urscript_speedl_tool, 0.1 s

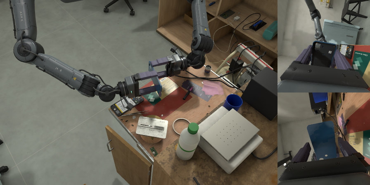R 55 799 653, 96 0 29, 1 100 0, 92. L 57 799 720, -96 0 -29, 0 100 0, 75. Camera 1696, -1 80 60, 100 1 0

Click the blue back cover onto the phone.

speedl(in_tool([0.000, 0.000, 0.000, 0.00, 0.00, 0.00]), a=5) # right
rq_move(22) # right
speedl(in_tool([0.000, 0.000, 0.000, 0.00, 0.00, 0.00]), a=5) # left
rq_move(61) # left
